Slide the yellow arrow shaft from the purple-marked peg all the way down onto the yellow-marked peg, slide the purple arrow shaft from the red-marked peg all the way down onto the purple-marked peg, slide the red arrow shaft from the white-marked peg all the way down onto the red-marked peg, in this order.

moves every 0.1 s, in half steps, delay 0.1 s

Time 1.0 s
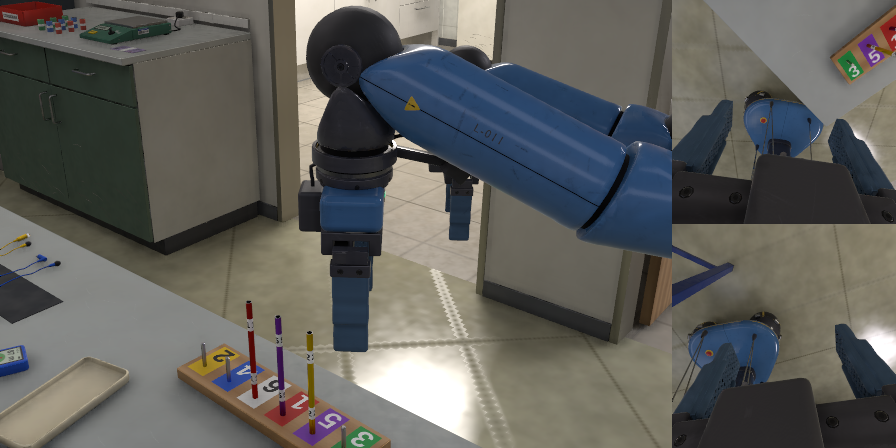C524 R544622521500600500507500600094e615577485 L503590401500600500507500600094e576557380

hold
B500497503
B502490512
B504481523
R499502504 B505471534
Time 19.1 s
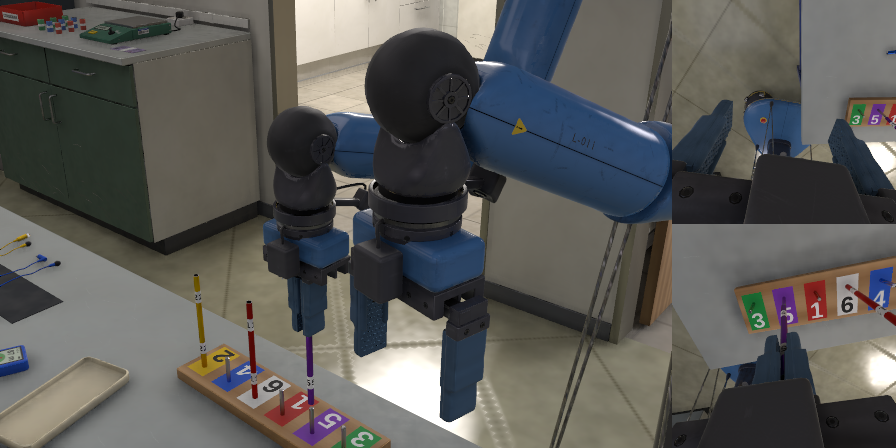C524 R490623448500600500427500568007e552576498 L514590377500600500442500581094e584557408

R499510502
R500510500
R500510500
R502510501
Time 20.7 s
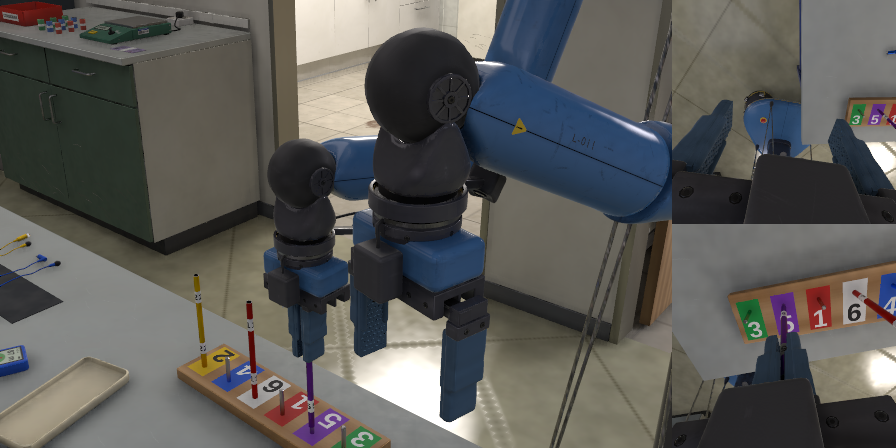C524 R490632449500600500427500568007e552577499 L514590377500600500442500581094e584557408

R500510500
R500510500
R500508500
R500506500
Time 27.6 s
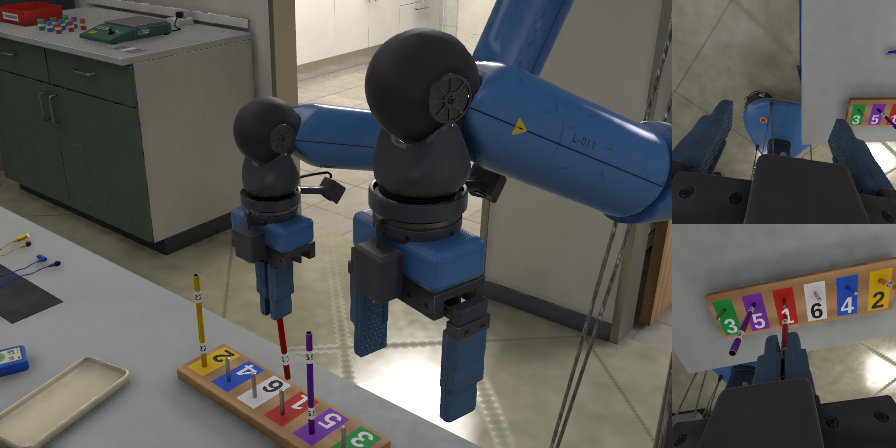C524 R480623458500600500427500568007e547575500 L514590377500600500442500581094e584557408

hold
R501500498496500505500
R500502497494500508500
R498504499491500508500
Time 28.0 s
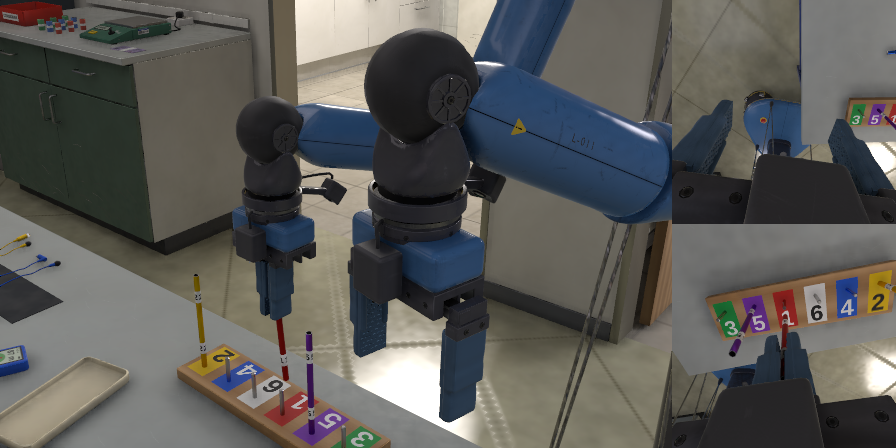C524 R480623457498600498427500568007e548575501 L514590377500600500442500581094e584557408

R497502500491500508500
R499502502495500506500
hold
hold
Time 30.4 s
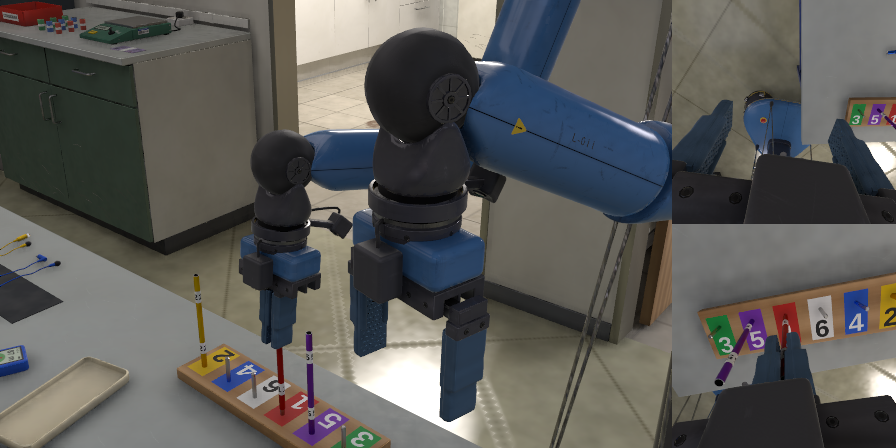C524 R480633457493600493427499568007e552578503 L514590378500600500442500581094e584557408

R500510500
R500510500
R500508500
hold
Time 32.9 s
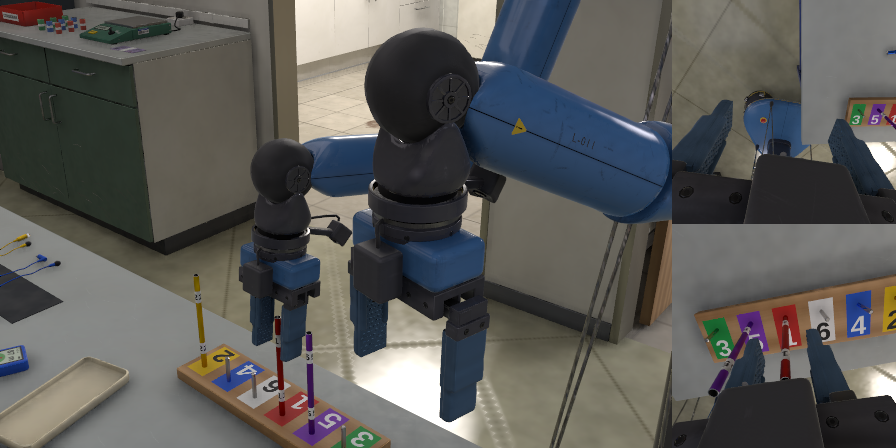C524 R480635457493600493427499568042e552578503 L514590377500600500442500581094e584557408

R516476515503500497500
R526462529503500497500
R535452539504500495500
R545450547504500495500
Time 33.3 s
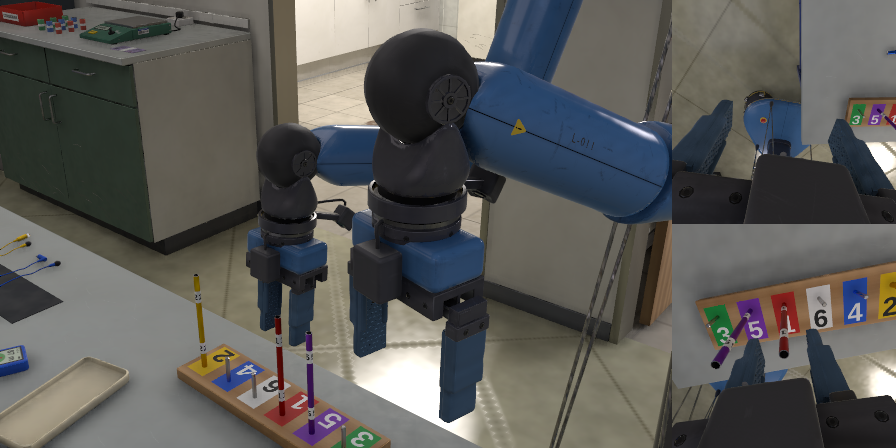C524 R483630461494600494427500568042e554579506 L514590377500600500442500581094e584557408

R548454549504500495500
R545466547507500495500
R537476540507500495500
R529482531504500495500
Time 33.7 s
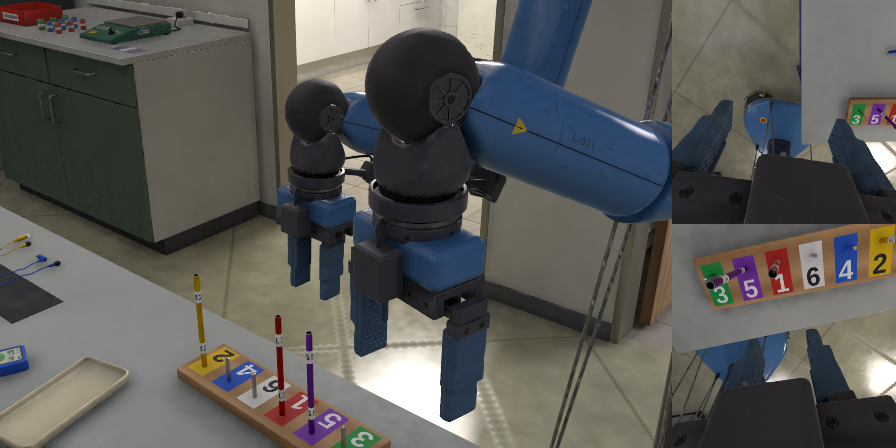C524 R493620471497600498427500568042e562581511 L514590378500600500442500581094e584557408

R519490521
R510496510503500497500
hold
R500498500
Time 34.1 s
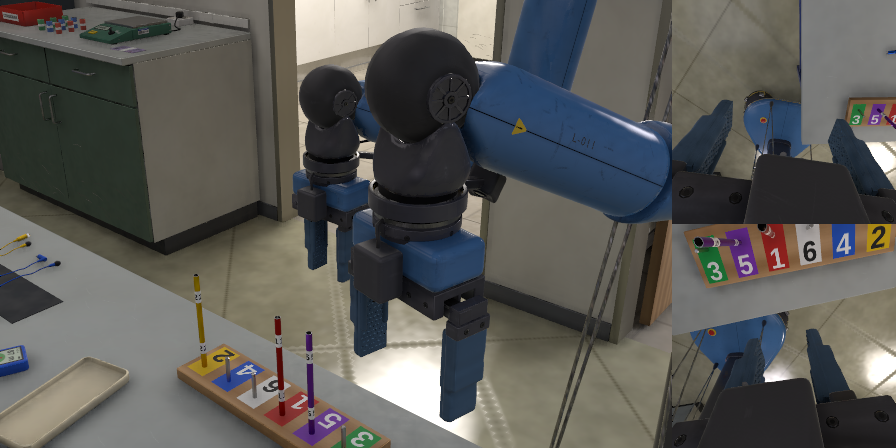C524 R497618476500600500427500568042e565582513 L514590377500600500442500581094e584557408

hold
hold
hold
hold
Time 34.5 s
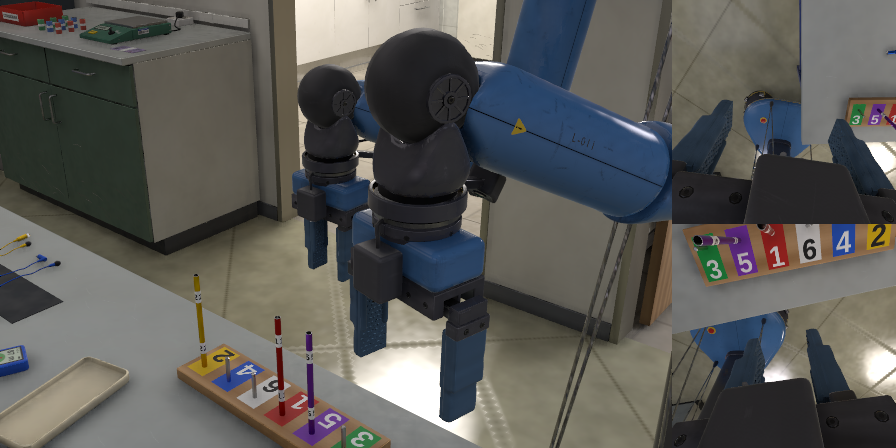C524 R497618476500600500427500568042e564582513 L514590377500600500442500581094e584557408

hold
hold
hold
hold
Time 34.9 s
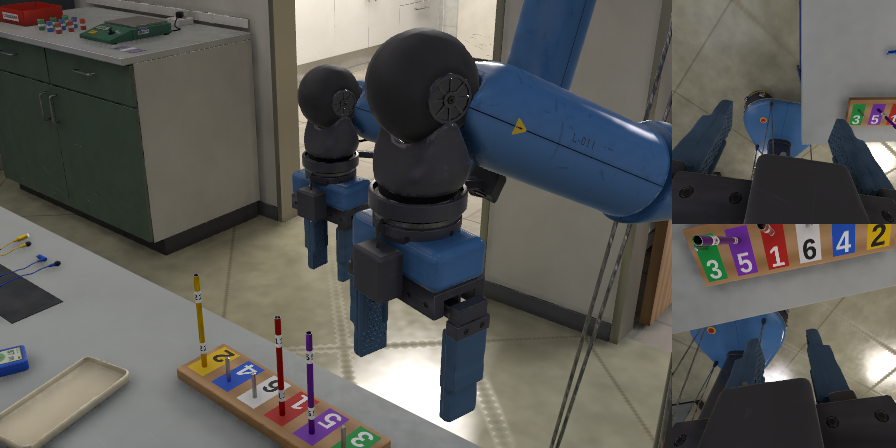C524 R497618476500600500427500568042e564582513 L514590377500600500442500581094e584557408

hold
hold
hold
hold
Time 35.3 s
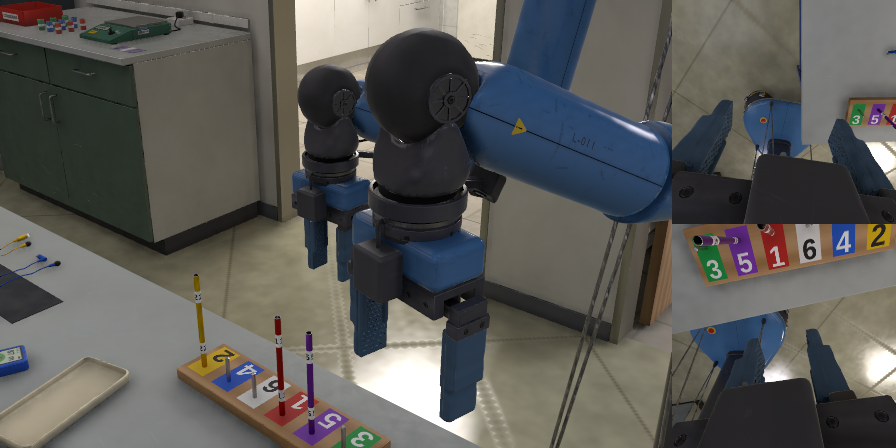C524 R497618476500600500427500568042e564582513 L514590377500600500442500581094e584557408

done
